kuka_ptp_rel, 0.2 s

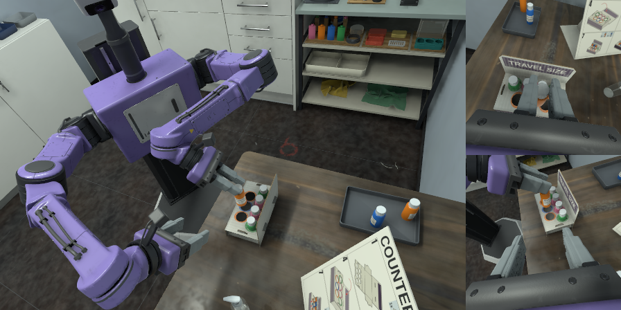R joints 114 24 60 46 30 -120 127, 590 -129 207, -31 70 -64, 91 41 0, 60. L joints 109 11 84 98 7 142 57, 533 31 167, 65 44 -62, 55 -84 -1, 21. Torso joints 553. Base. Camera 943 -144 777, -61 28 -74, 57 81 -17

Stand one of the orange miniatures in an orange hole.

R: PTP_REL {A1 0.11, A2 0.08, A3 -0.02, A4 0.23, A5 -0.11, A6 0.18, A7 -0.05}
L: PTP_REL {A1 -2.19, A2 -1.18, A3 -0.77, A4 -0.98, A5 -1.05, A6 -1.11, A7 1.71}
L: GRIP(0.0)
